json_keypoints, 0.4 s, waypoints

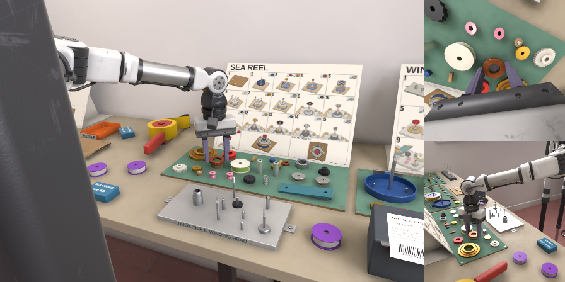R 821 -71 29, 0 0 -100, -39 92 0, 46. Base. Camera 44 -266 411, 89 24 -38, 24 -97 -5
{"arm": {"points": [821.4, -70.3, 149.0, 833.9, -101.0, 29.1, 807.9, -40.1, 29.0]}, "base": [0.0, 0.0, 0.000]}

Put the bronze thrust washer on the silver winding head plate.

{"arm": {"points": [681.8, -70.0, 183.8, 692.3, -96.2, 63.8, 670.3, -44.4, 63.8]}, "base": [-0.2, 0.0, 0.000]}
